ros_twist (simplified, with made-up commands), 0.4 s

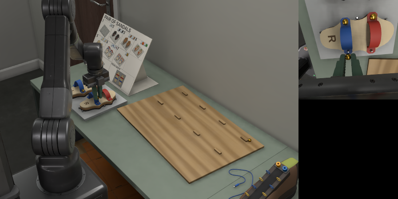R 435 378 84, 0 0 -100, 100 2 0, 12. Base. Camera -298 -968 1071, 50 66 -55, 79 -61 -1

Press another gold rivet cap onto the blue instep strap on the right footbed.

twist: {linear: {x: 0.000, y: 0.005, z: -0.028}, angular: {x: 0.00, y: 0.00, z: 0.00}}
gripper: {position: 0.000}
cmd_vel: {linear: {x: 0.000, y: 0.000}, angular: {z: 0.000}}
